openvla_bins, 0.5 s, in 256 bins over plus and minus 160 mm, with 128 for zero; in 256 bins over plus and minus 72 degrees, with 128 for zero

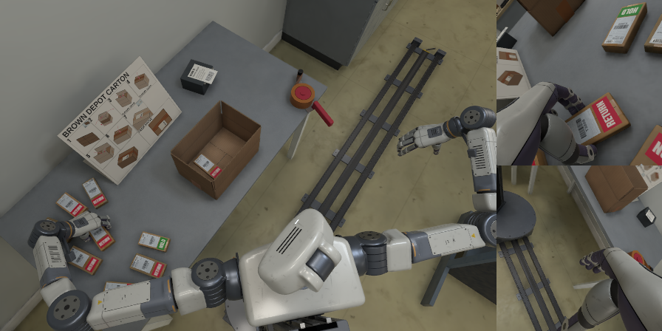R 601 -47 1122, 14 40 90, -99 0 16, 96, tips 15 -12 123, 21 106 124, 4 107 125, -12 107 122, -28 104 102. L -559 248 1187, -7 43 90, -73 59 -34, 55, tips 15 -8 125, 24 -78 125, 6 -78 126, -10 -40 66, -21 -39 59. Base. Camera 1227, 3 -40 -92

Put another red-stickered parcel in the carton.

128 128 128 128 128 128 255 128 128 128 128 128 128 128 128 128 128 128 128 128 128 128 128 124 118 128 128 128 102 129 116 127 127 134 127 128 132 127 128 128 125 129 127 126 128 128 128
